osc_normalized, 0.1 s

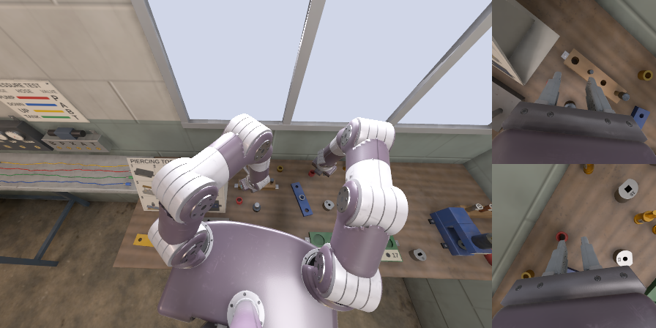R 539 -266 129, 34 -25 -90, -58 -81 0, 28. L 389 92 130, 33 27 -91, 62 -79 -1, 49. Base. Camera 13 14 892, 53 12 -84, 21 -98 0

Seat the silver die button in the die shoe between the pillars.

[-0.002, -0.001, 0.001, 0.000, 0.000, 0.000, 0.40, 0.048, 0.010, -0.004, 0.000, 0.001, 0.042, -0.03, 0.000, 0.000, 0.000]
